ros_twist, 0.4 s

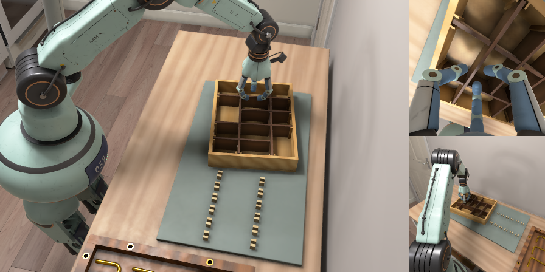R 507 300 82, -1 1 -100, 13 -99 -1, 32, tips 0 -26 147, 18 11 146, -20 12 146. Base. Camera 577 -768 1024, -14 67 -73, 98 21 0

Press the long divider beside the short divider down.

twist: {linear: {x: -0.077, y: -0.043, z: 0.160}, angular: {x: 0.00, y: 0.00, z: 0.00}}
gripper: {position: 0.032}
thumb: {thumb_x: 0.000, thumb_y: 0.000, thumb_z: 0.000}
index: {index_x: 0.000, index_y: 0.000, index_z: 0.000}
middle: {middle_x: 0.007, middle_y: -0.003, middle_z: 0.000}
cmd_vel: {linear: {x: 0.000, y: 0.000}, angular: {z: 0.000}}
